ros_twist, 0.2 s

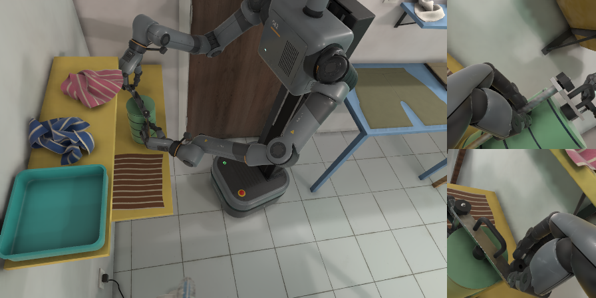R 631 -200 250, 4 2 -100, 90 44 4, 18, tips 16 28 124, 25 62 124, 6 63 125, -14 43 56. L 617 -76 148, 2 -100 1, -100 -2 0, 0, tips 17 -42 123, 24 -53 124, 6 -51 123, -13 -55 120. Base. Camera 768 619 1026, -36 -45 -82, -88 45 14

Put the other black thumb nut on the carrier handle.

right_twist: {linear: {x: -0.004, y: -0.006, z: -0.003}, angular: {x: 0.00, y: 0.00, z: 0.00}}
right_gripper: {position: 0.003}
right_thumb: {thumb_x: 0.000, thumb_y: 0.000, thumb_z: 0.000}
right_index: {index_x: 0.000, index_y: 0.000, index_z: 0.000}
right_middle: {middle_x: 0.000, middle_y: 0.000, middle_z: 0.000}
right_ring: {ring_x: 0.000, ring_y: 0.000, ring_z: 0.000}
left_twist: {linear: {x: 0.000, y: 0.000, z: 0.000}, angular: {x: 0.00, y: 0.00, z: 0.00}}
left_gripper: {position: 0.000}
left_thumb: {thumb_x: 0.000, thumb_y: 0.000, thumb_z: 0.000}
left_index: {index_x: 0.000, index_y: 0.000, index_z: 0.000}
left_middle: {middle_x: 0.000, middle_y: 0.000, middle_z: 0.000}
left_ring: {ring_x: 0.000, ring_y: 0.000, ring_z: 0.000}
cmd_vel: {linear: {x: 0.000, y: 0.000}, angular: {z: 0.00}}
